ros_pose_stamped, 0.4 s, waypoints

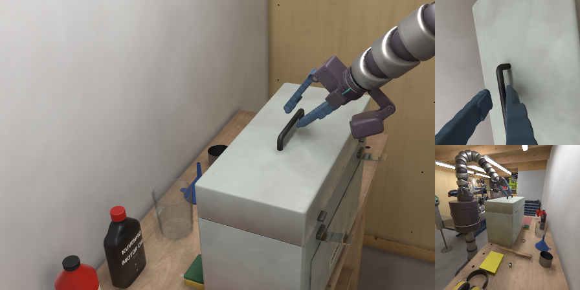R 500 100 434, 67 -20 -72, -73 1 -68, 31. Camera 173 1185 1061, 39 -76 -52, -90 -43 -5
pose: {position: {x: 0.4998, y: 0.0997, z: 0.4342}, orientation: {x: -0.625, y: 0.684, z: -0.324, w: 0.193}}
gripper: {position: 0.0306}

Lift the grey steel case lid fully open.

pose: {position: {x: 0.5196, y: 0.0991, z: 0.4425}, orientation: {x: -0.640, y: 0.691, z: -0.289, w: 0.170}}
